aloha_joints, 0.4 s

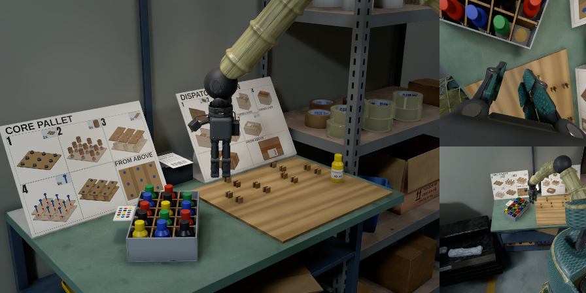R joints 129 2 4 90 -6 -40 -16, 832 -208 144, 1 0 -100, 36 -93 0, 36. Torso joints 732. Base. Camera 368 1042 670, 33 -88 -33, -94 -35 0
[2.257, 0.034, 0.061, 1.564, -0.103, -0.691, -0.279, 0.32, 0.732, 0.000, 0.000, 0.000]

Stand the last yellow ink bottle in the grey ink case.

[2.341, 0.134, -0.009, 1.737, -0.152, -0.604, -0.349, 0.32, 0.732, 0.000, 0.000, 0.000]
